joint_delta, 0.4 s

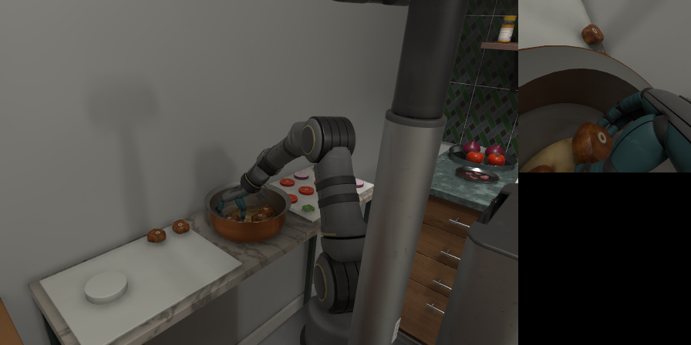R joints 36 27 10 98 43 44 -92, 515 -126 33, 1 1 -100, 82 57 1, 42, tips 13 10 105, 17 65 106, 4 64 105. Torso joints 452. Base. Camera -183 494 586, 63 -67 -40, -72 -70 2

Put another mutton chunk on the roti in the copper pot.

R502507503503505491490503t500498500i500502500m500501500 B500500500
